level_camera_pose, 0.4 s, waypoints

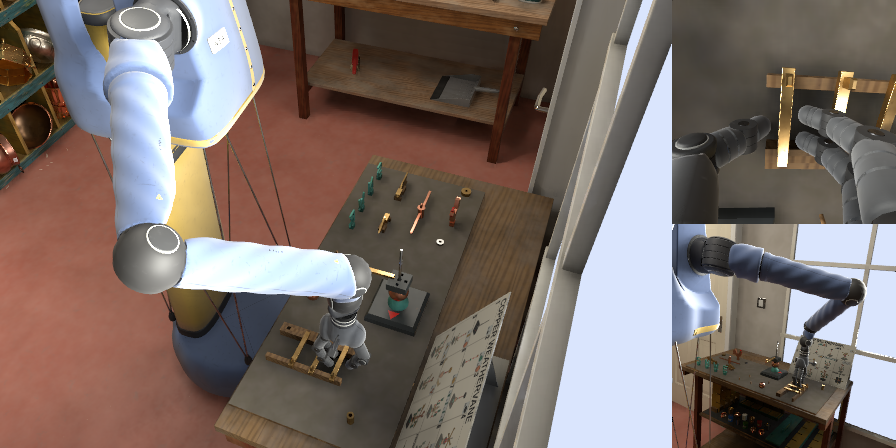R -26 1369 862, -6 100 2, -92 -6 39, 27, tips 0 -26 177, 15 24 178, -15 24 178. Base. Camera 1413, -2 72 70, 100 3 0
R494842465494600502408494539027t500500500i500500500m500500500 B500500500

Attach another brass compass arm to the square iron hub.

R494842465494600502408494539017t500507500i500494500m500495500
